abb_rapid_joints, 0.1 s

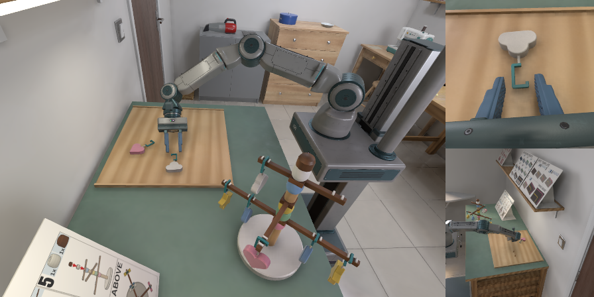R joints 29 74 40 64 10 63 68, 687 63 36, -8 76 -65, 99 10 0, 36. Torso joints 543. Base. Camera 587 721 597, -10 -76 -64, -99 6 8
MoveAbsJ [28.7,74.4,40.2,63.7,9.7,63.4,68.4], vmax, fine, tool0;
g_MoveTo 36.1;
Set_torso [543.4];
Set_base [0.0,0.0,0.0];

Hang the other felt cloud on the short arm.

MoveAbsJ [28.0,75.2,40.0,64.0,9.8,61.9,68.0], vmax, fine, tool0;
Set_base [0.0,0.1,0.0];
